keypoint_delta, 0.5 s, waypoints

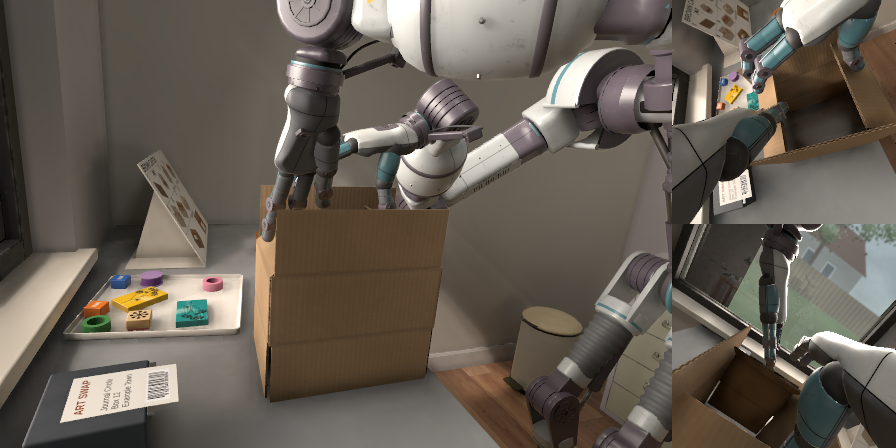R 24 135 657, -34 93 -11, -88 -36 -32, 119, tips 21 -36 138, 30 147 141, 6 149 141. L -5 133 491, 25 89 -37, 51 -45 -73, 35, tips 72 -128 92, 36 -177 120, 6 -190 126. Base. Camera 1177, 2 25 97, 100 -7 0

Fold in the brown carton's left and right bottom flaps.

R467543488562480521547546516t501505503i500498501m500499501 L509521505498499500505496493t500500500i505500500m500500500 B500500500
